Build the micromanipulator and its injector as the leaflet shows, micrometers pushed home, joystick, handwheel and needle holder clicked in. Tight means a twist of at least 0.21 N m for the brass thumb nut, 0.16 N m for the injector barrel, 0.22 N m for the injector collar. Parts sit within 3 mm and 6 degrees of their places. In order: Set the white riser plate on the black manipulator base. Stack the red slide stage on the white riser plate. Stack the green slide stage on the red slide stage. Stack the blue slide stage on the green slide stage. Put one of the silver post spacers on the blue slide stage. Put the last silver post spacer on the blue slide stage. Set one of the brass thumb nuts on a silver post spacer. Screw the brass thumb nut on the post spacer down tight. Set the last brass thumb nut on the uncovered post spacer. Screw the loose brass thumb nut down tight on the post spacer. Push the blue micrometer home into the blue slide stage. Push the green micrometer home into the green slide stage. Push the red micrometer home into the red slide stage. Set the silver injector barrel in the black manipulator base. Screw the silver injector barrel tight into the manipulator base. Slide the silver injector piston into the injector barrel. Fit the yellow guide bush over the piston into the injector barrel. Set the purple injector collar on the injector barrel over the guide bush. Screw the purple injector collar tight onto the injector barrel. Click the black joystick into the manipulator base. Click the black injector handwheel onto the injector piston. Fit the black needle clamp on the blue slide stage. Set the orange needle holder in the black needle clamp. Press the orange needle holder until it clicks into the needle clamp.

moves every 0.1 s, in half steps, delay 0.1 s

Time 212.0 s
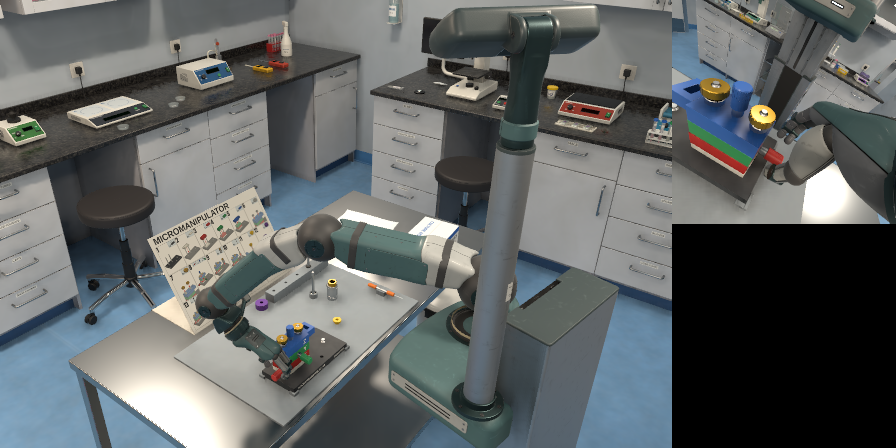C529 R461751536521596520579495439045t515517624i523577625m506577625e492645520

R515390537528538510500
R518412549536550513500
R521438559537556516500
R522454561537560516500
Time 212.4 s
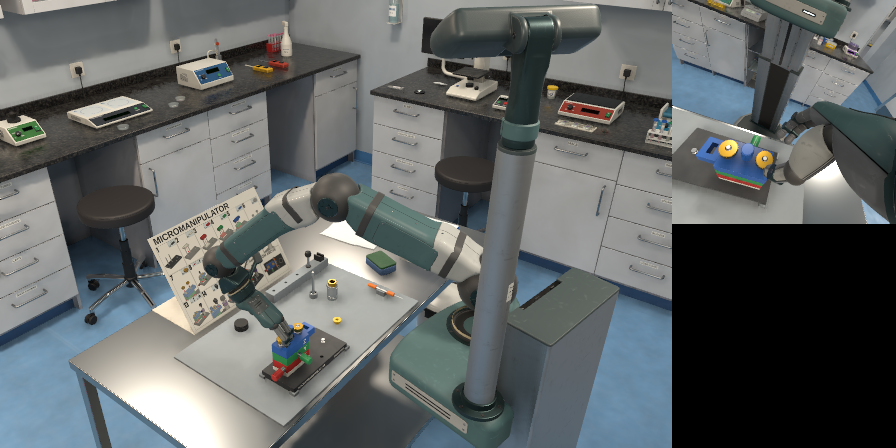C529 R464729547522590537553520418045t515517624i523577625m506577625e501625523

R523470564535562515500
R522480566532562516500
R521488568531564515500
R521494569528564516500
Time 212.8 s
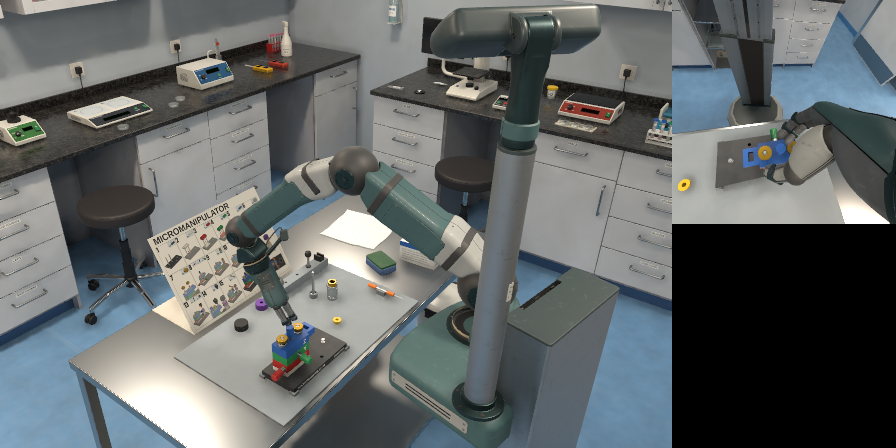C529 R469724559530584545515542411045t515517624i523577625m506577625e510616528

R521500569528566516500
R520504571525566517500
R522508572523566516500
R521510574523568518500
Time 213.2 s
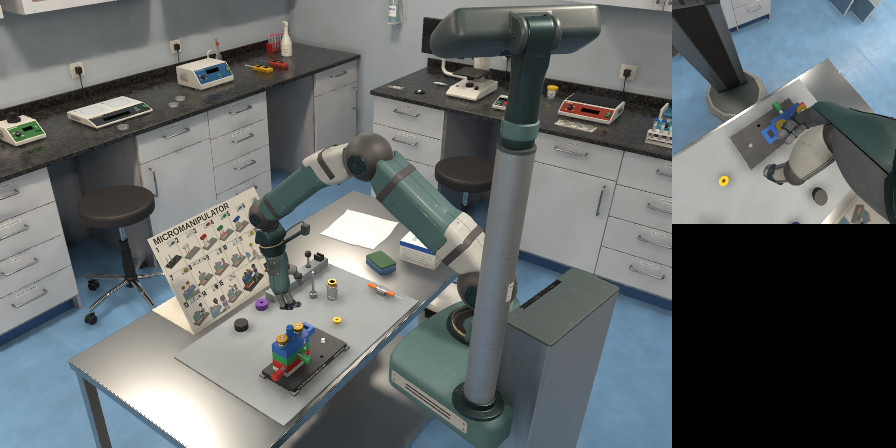C529 R475725576544579542463559428045t515517624i524577625m506577625e516613535

R523514575522568520500
R525516576521568522500
R525518576520570524500
R525522576518570523500
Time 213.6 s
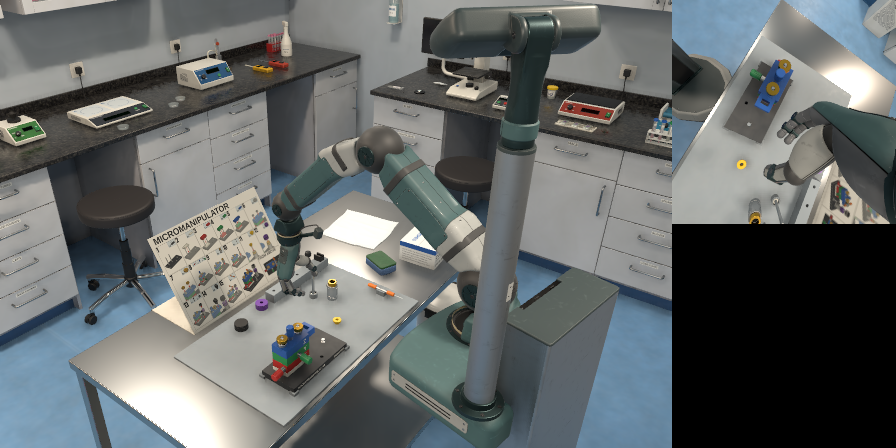C529 R479728590551580532430560460045t515517624i524577625m506577625e522613541

R526524578516568524500
R527526579517568527500
R528528577516568529500
R530530578515568530500
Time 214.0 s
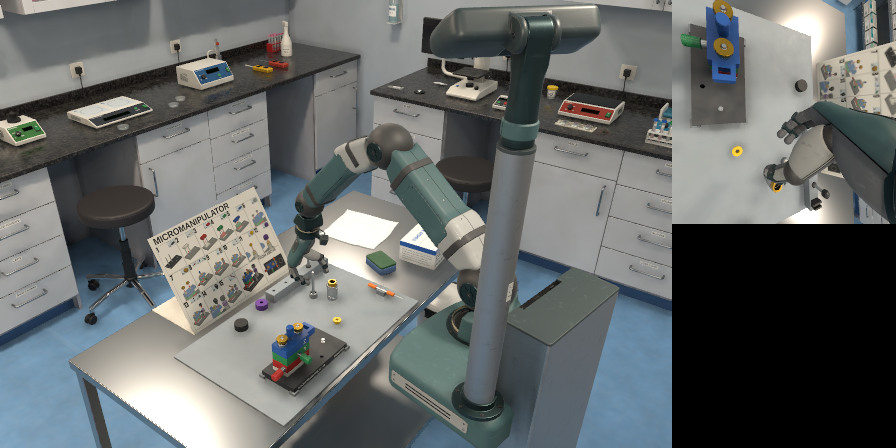C529 R485733605548586516412547508045t515517624i524577625m506577625e528615548

R529534575515566532500
R529536575514566534500
R531538572513564536500
R530538567514562539500
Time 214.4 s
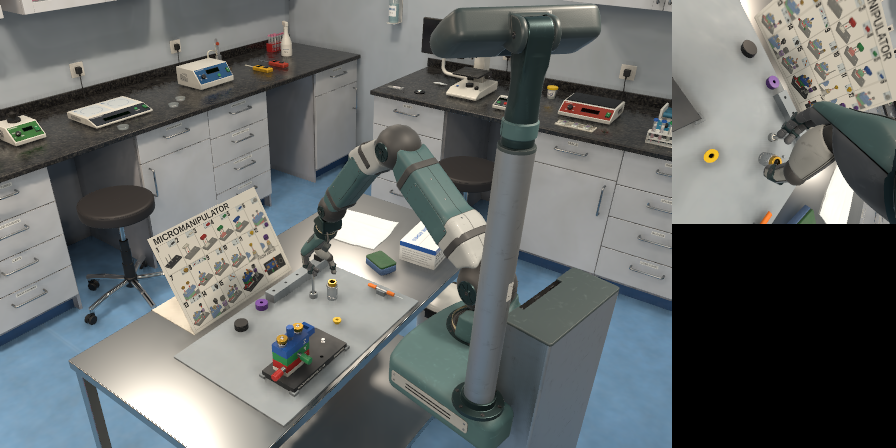C529 R491741622529596504422521559045t515517624i524577625m506577625e533619556

R527540555512556538500
R523540544510546533500
R513536525507526520500
R505528509
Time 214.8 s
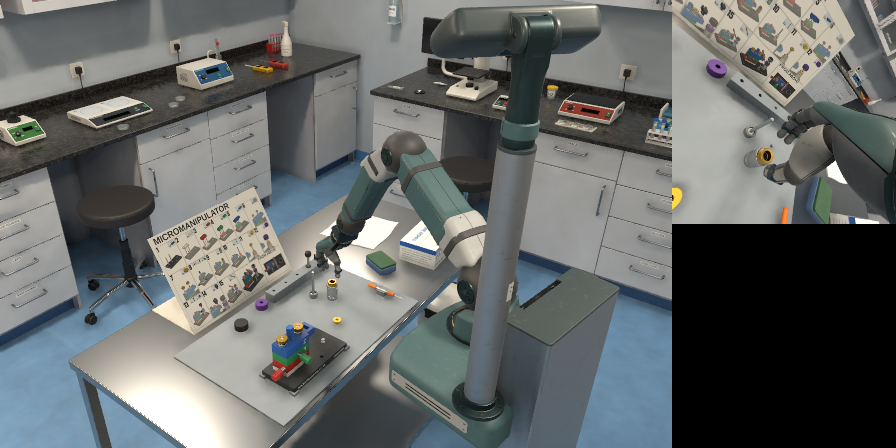C529 R495749631508600504443501582045t515517624i524577625m506577625e535625561

R502516501
R500510500502500501500
R500504500
hold
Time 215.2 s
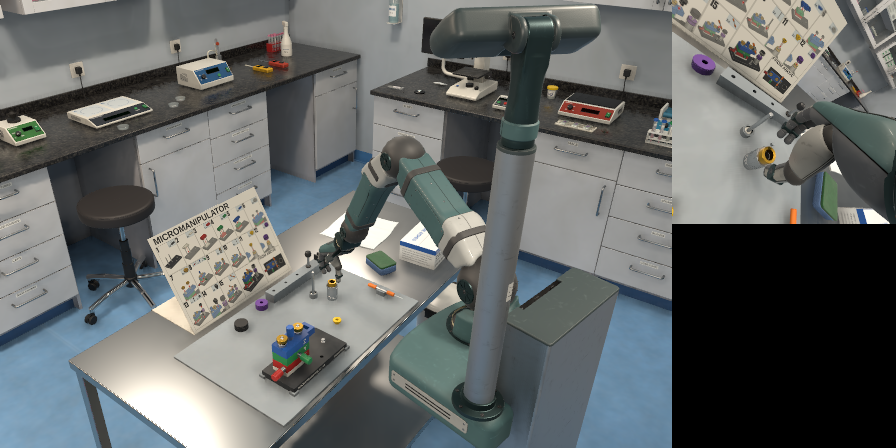C529 R495752632507600505443500582045t515517624i524577625m506577625e535627562

hold
R501522498
R502544496
R501552498
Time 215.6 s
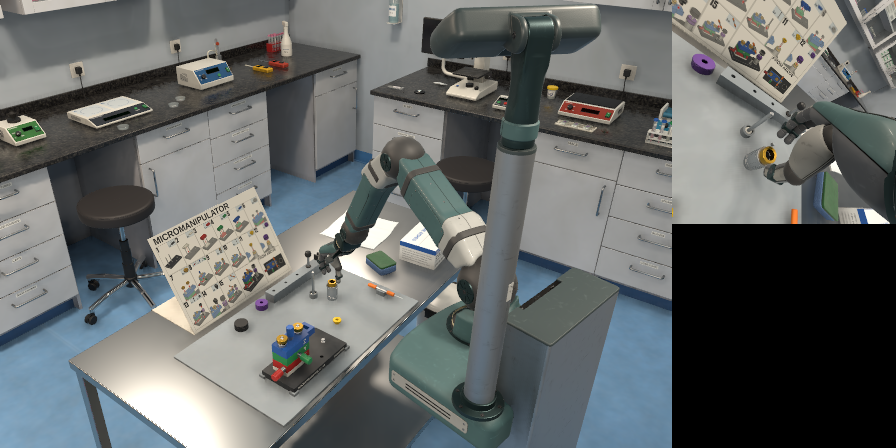C529 R495756631507600505443500582045t515517624i524577625m506577625e534630563

R500542500
R500524500
hold
hold
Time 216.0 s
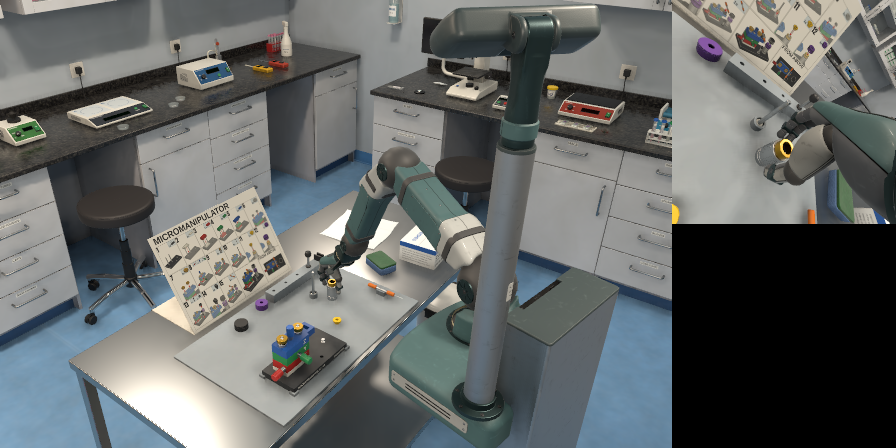C529 R495762631507600505443500582045t515517624i524577625m506577625e533635565

hold
Rt500506500i500495500m500495500
hold
Ri500495500m500495500
Rt500504500i500496500m500495500
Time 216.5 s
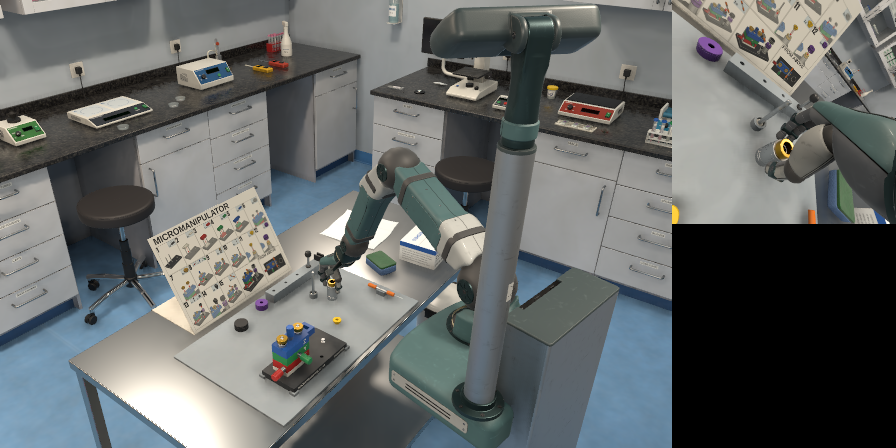C529 R495762631507600505443500582034t515522624i523572625m506572625e533635565

Rt500504500i500496500m500495500
Ri500496500m500495500
Rt500504500i500496500m500495500
Rt500504500i500496500m501500500
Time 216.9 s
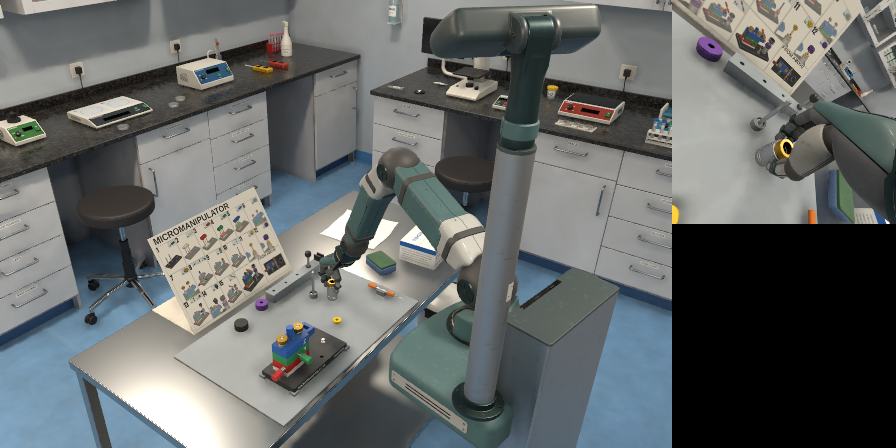C529 R495761631507600505443500582026t515526625i524567626m507568626e533635565

Rt500499500i500498500m500501500
Rt500503499m500497499
Rt501507498i500497499m499494498
hold
R499488493
R499466482500498500500i499497499
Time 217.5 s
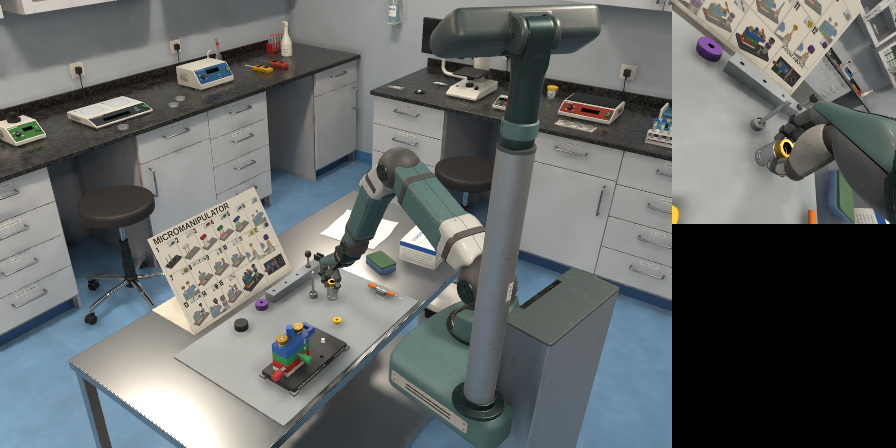C529 R495761631507600505443500582025t516527624i524566625m506567625e533634565

R495452450500494500500t500507499
R491450407500490500500t500508498i499496499
R488458375500484500500t500510498m500495499
R487466362498482499500
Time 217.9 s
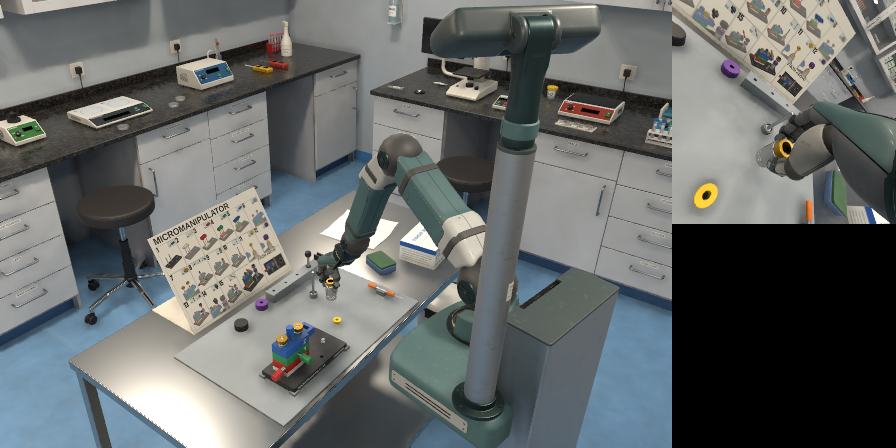C529 R493751611506600506436499577024t516527624i524566625m506567625e532621556

R485474357498480499500m500494498
R484480352498478499500
R485492361498478499500
R487508382498480499500
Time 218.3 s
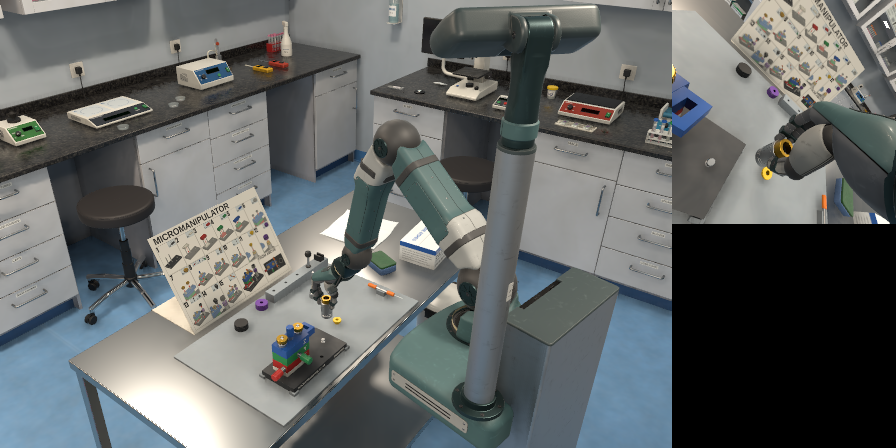C529 R490748585506600507426500568024t516527624i524566625m506566625e528611545

R489516419498486499500
R493518460
R495514487
R497508497
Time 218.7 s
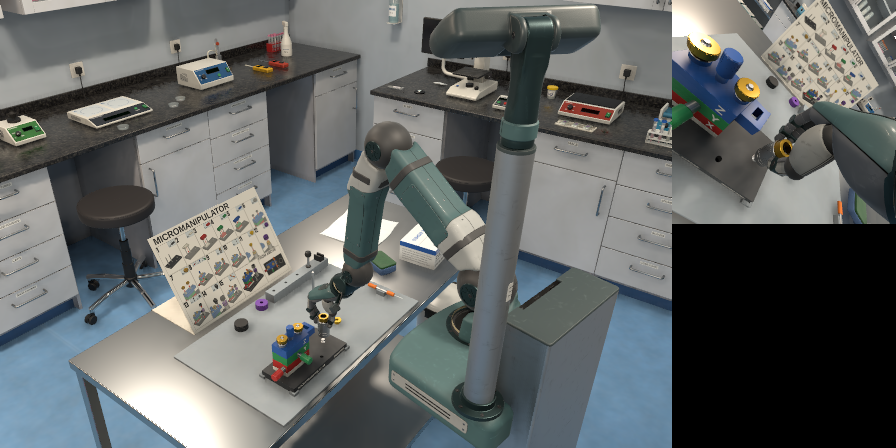C529 R489751575506600507422500563024t516527624i524566625m506566625e524612543

R498504499500500500500
R500502500
R500502500
hold
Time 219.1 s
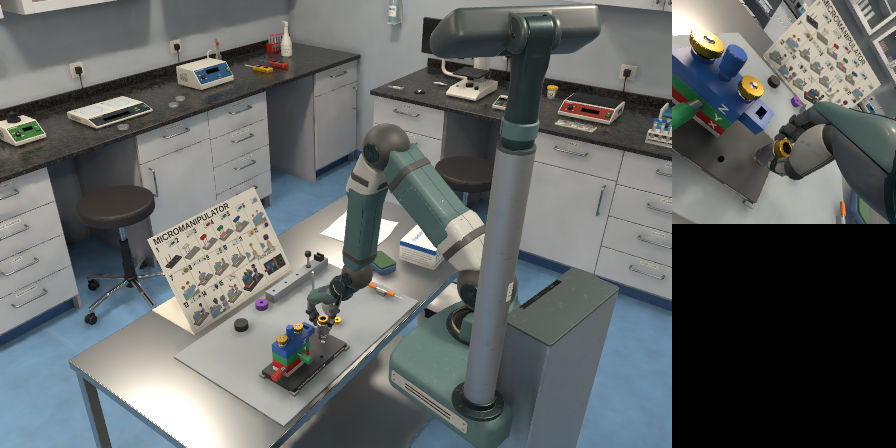C529 R489752575506600507422500563024t516527624i524566625m506566625e524613543

hold
hold
R500506500501502503500t499509498
R500514500500504504500
R500516500
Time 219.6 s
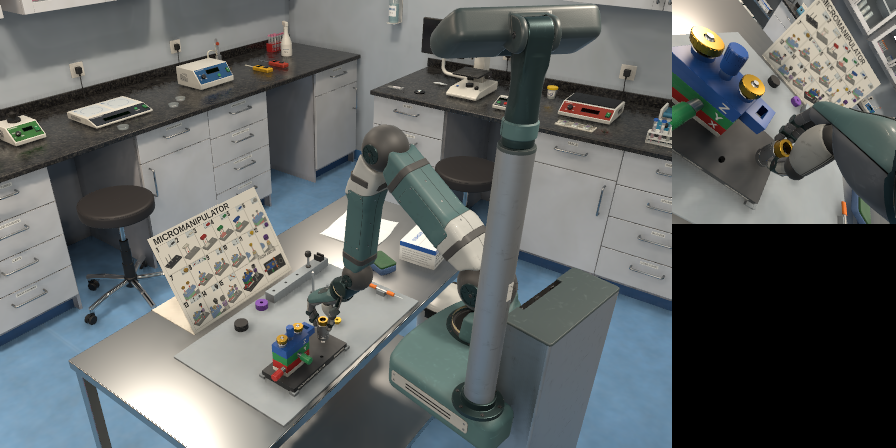C529 R489754575504600507423499564024t515527624i524566625m506566625e523615544

R500512500
R500506500
hold
hold
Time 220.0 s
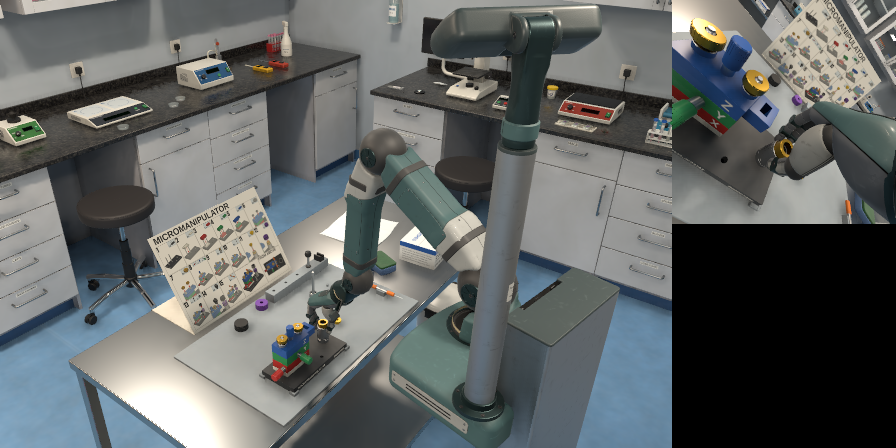C529 R489755574504600507423498564024t515527624i524566625m506566625e522616544

R500504500t500505499i500498500m500497499
Rt500501500i500501500m500500501
Rt500498500i500502500m500502500
Rt500496500i500504500m500504500
Rt500490500i500511500m500511499
Rt500477499i500522500m500522499
